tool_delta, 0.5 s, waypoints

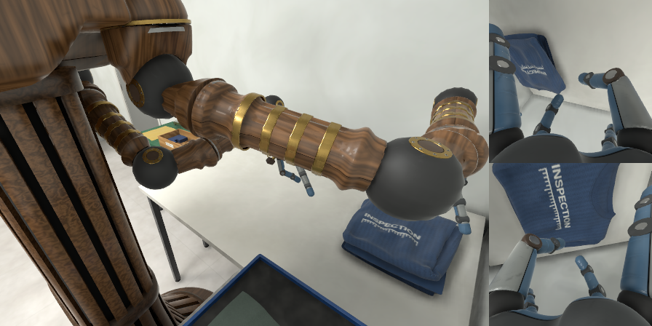R 519 468 590, 12 99 5, 99 -11 -12, 37, tips 0 -29 179, 143 0 160, 0 28 179, -146 0 157. L 192 475 773, 42 90 -7, -90 43 7, 51, tips 0 35 179, 140 0 163, 0 -35 179, -144 0 159. Base. Camera 694, -4 47 88, 100 8 0

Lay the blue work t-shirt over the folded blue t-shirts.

R511573635502487565501t500500500i504500496m500500500r500500500 L500500500500500500501t500500500i506500494m500500500r498500498 B500500500
